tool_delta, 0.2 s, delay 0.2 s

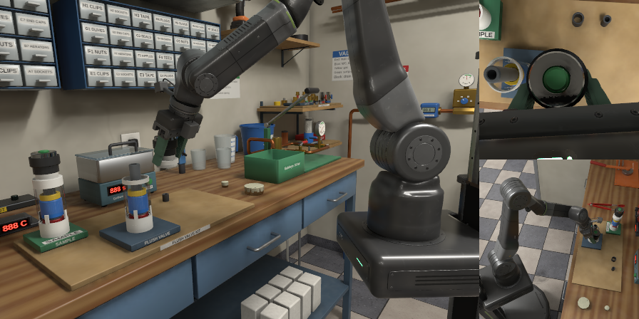R -179 143 775, -39 89 23, 51 0 86, 56. Base. Camera 321, -1 19 98, 100 3 0

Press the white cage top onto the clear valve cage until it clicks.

R533443452510500479491
